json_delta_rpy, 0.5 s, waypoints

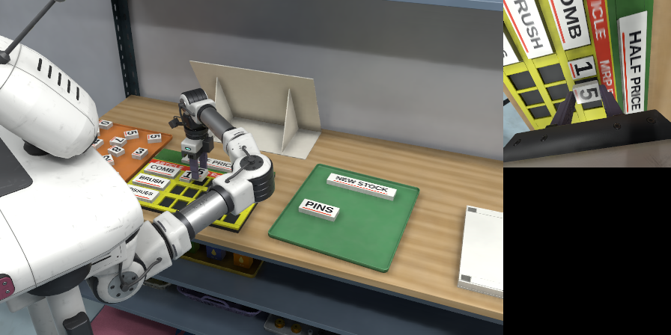R 669 367 936, 0 1 -100, 86 51 1, 45. Base. Camera -7 -773 1801, 51 67 -55, 79 -61 -1

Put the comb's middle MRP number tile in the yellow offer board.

{"arm": {"position": {"x": 1.3, "y": 0.8, "z": -11.6}, "rotation": {"roll": 0.0, "pitch": 0.0, "yaw": -0.5}, "grip": 0.32}, "base": {"forward": -0.1, "left": 0.2, "turn_left": 0.0}}
